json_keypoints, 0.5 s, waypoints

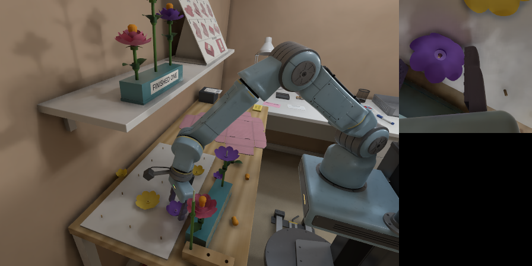R 594 327 26, 18 19 -96, 71 -70 -1, 66. Base. Camera 390 753 535, 25 -83 -50, -95 -32 6
{"arm": {"points": [572.4, 303.4, 142.1, 563.1, 356.5, 26.6, 624.3, 296.5, 25.9]}, "base": [0.0, 0.0, 0.000]}

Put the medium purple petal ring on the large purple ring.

{"arm": {"points": [571.3, 304.3, 140.1, 566.0, 353.6, 24.6, 619.4, 301.3, 24.0]}}
